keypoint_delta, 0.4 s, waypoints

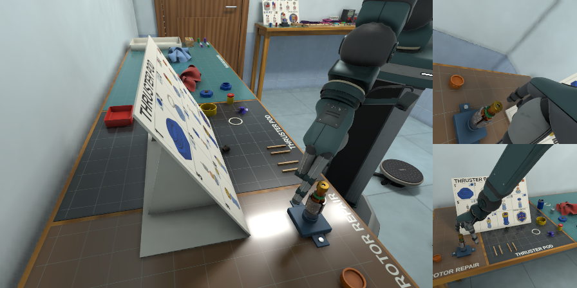R 173 279 278, -5 100 -5, -66 -7 -74, 71, tips 16 -11 123, 15 106 124, 7 44 74. Base. Camera 370, 1 59 81, 100 -2 0

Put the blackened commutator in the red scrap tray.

R488500523490499488511502512t500513501i500487502m500500500 B499500499
